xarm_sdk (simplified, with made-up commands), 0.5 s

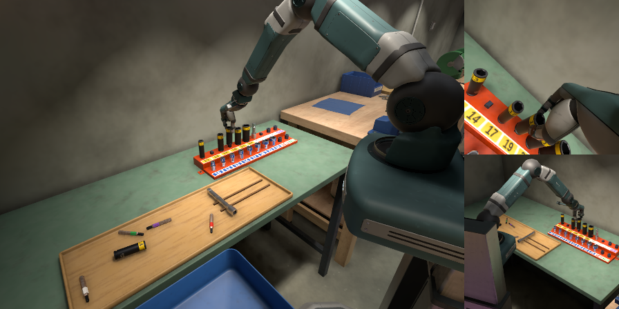R 651 -292 128, 1 -5 -100, 91 -41 3, 13, tips 16 27 124, 15 64 126, 7 45 63. Base. Camera 147 557 554, 44 -75 -49, -87 -49 -3
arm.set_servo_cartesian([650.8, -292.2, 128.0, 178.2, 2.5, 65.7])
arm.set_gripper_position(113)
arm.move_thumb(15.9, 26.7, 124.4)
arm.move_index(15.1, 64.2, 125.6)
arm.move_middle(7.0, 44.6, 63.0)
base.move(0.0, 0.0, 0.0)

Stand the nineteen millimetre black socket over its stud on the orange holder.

arm.set_servo_cartesian([650.4, -291.5, 121.7, 179.0, 3.2, 66.3])
arm.set_gripper_position(0)
arm.move_thumb(15.9, 34.8, 122.4)
arm.move_index(16.6, 55.3, 123.7)
arm.move_middle(6.9, 44.6, 62.9)
base.move(0.1, 0.0, 0.0)
